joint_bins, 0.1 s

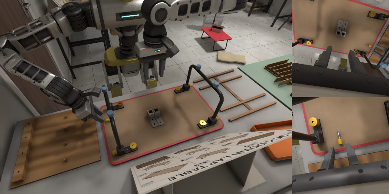R joints 68 68 -85 115 95 -63 -52, 369 -207 56, -2 42 -91, 100 6 1, 30. L joints 108 19 -92 100 -72 91 -95, 386 19 239, 0 0 -100, 6 -100 0, 45. Torso joints 375. Base. Camera 813 -124 591, -67 17 -72, 27 96 -2

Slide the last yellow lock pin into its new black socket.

128 128 128 128 128 128 128 70 128 128 128 128 128 128 128 104 128 128 128 128
